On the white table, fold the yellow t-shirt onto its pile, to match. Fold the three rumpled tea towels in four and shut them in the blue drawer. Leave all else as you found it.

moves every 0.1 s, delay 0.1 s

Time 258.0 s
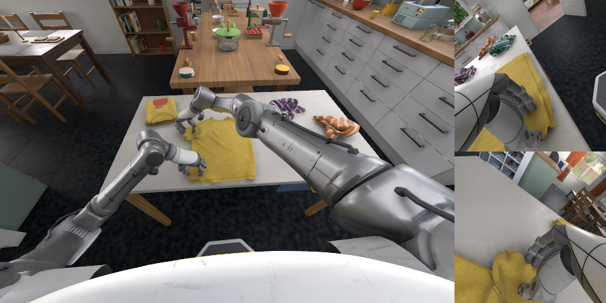C553 R445652396499600501400499506037t514524634i525578635m507577635r489578632e520576331 L461652332500600500401500485034t514475634i525424635m506424635r489423631e387628265

R503501497
Rt500501500i500499500m499500500r500499500 L500500500t500501500
R503501496t500503500r500496500 L501501500t500498500i500502500m500502500r500502500
R504501496t501510498i500495499m500498500r500494500 L502501500t500494499i500504499r500506500
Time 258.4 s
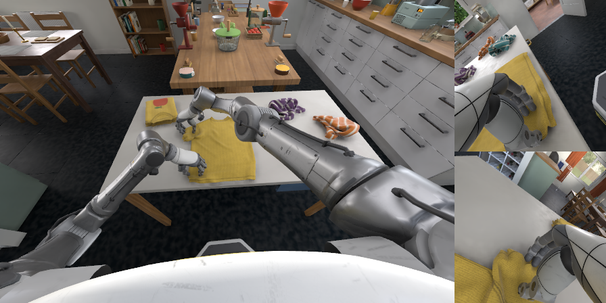C553 R445652396499600501400499506037t514524634i525577635m506577635r489578632e519578330 L461652332500600500401500485034t514475634i525424635m506424635r489423631e387628265

R505501496t501516496i499491498m500496499 L503500500t501487497i499507498m500503499
R505501496t501518495i499489498m500494499r500496500 L503500500t501482496i499510498m500505499r500505500
R505501496t501513497 L503501500t501486497
R505500496t500507498i500495499m500497500r500497500 Lt500492498i500505499m500504499r500502500
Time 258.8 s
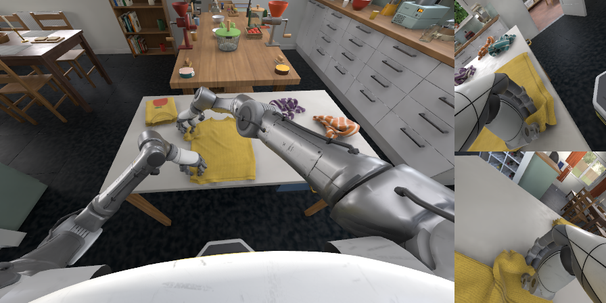C553 R446652396499600501400499506011t518542630i524568634m506570633r489571632e521575331 L462652332500600500401500485010t517458630i524434633m506430634r489430631e388628265

R505500496t499505499i500495499m500497500r500497500 L502500499t499495499i500504499m500504499r500504500
R505501496t499504499r500496500 L503501499t499496499i500504499r500504500
R505501497t499503500i500496500m500498501 Lt499496499m500503500
R505501497t499504499i500496499m500498501r500497500 L503500500t499496499i500504500m500503500r500503500
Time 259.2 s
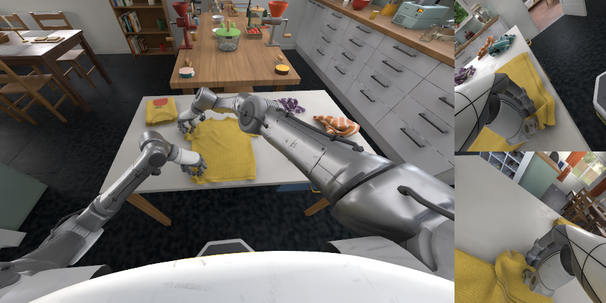C553 R447652396499600501400499506004t518545630i524564633m506567633r489567632e522573333 L463653332500600500401500485003t518455630i524438633m506434633r489434631e388628265

R505502497t499504499m500498501r500497500 L503501500t499496499
R505502497t499505499i499495499m500497501 Lt499495499i499504499m500502500r500502500
R505502497t499505498m500498500r500498500 L503501500t499494498i499504499m500502500r500502500
R505502497t499506498i499495499m500498500r500498500 Lt500493498m500503500r500502500
